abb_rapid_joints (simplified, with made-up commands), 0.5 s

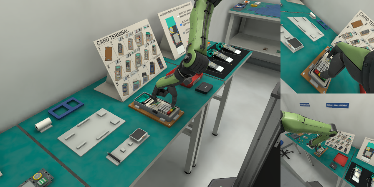R joints -54 57 117 -69 123, 180 -464 895, 1 3 -100, 23 -97 -3, 38, tips 15 10 125, 15 83 125, 6 44 75, -10 40 66. Torso joints 866. Base. Camera 804 -78 1443, -63 -52 -57, -64 77 0
MoveAbsJ [-53.9,57.2,116.5,-68.6,123.0], v10, fine, tool0;
g_MoveTo 38.5;
Set_thumb [15.3,10.0,124.6];
Set_index [15.1,83.3,125.5];
Set_middle [6.3,43.6,74.6];
Set_ring [-9.8,39.7,65.7];
Set_torso [865.5];
Set_base [0.0,0.0,0.0];

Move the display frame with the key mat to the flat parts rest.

MoveAbsJ [-54.2,53.2,119.0,-78.1,129.2], v80, fine, tool0;
g_MoveTo 38.8;
Set_thumb [15.3,9.9,124.6];
Set_index [15.2,83.5,125.5];
Set_middle [6.3,44.2,74.1];
